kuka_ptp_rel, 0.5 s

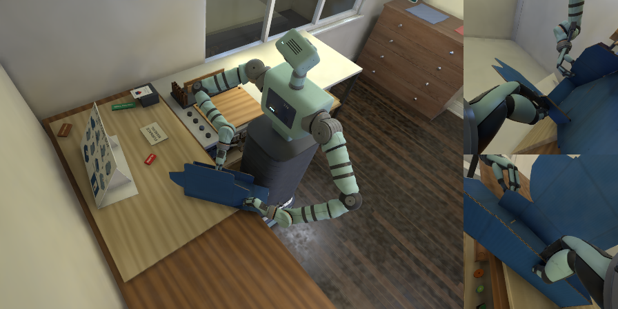R joints 61 44 -80 120 40 -71 88, 407 -22 870, 9 6 -99, 81 58 11, 0, tips 13 35 102, 17 43 104, 3 45 103. L joints 20 66 -55 98 11 41 18, 412 201 859, 41 -65 -63, -33 54 -77, 0, tips 13 -40 103, 19 -46 106, 3 -39 104. Torso joints 279. Base. Camera 920 601 2050, -42 -45 -79, -80 59 9

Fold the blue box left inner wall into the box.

R: PTP_REL {A1 0.03, A2 -0.01, A3 0.00, A4 -0.16, A5 0.04, A6 0.17, A7 -0.11}
R: GRIP(0.5)
L: PTP_REL {A1 -14.52, A2 -22.92, A3 20.90, A4 13.39, A5 15.14, A6 -43.35, A7 -8.27}
